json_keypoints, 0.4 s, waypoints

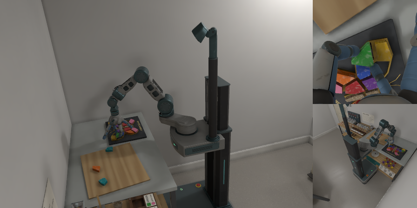R 519 -231 62, 0 1 -100, 39 -92 -1, 36, tips 0 -27 158, 115 0 146, 0 28 158, -114 0 146. Base. Camera 544 1518 1042, -17 -90 -41, -97 22 -8
{"arm": {"points": [519.4, -232.1, 182.3, 508.1, -205.2, 62.6, 529.8, -257.0, 62.1], "thumb": [0.0, -27.1, 157.9], "index": [114.6, 0.0, 145.7], "middle": [0.0, 28.1, 157.8], "ring": [-114.1, 0.0, 145.8]}, "base": [0.0, 0.0, 0.000]}

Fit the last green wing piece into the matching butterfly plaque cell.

{"arm": {"points": [521.9, -241.8, 174.6, 514.5, -222.6, 54.5, 529.7, -261.4, 54.6], "thumb": [0.0, -23.8, 156.7], "index": [114.7, 0.0, 145.6], "middle": [0.0, 22.3, 155.9], "ring": [-114.6, 0.0, 145.9]}}
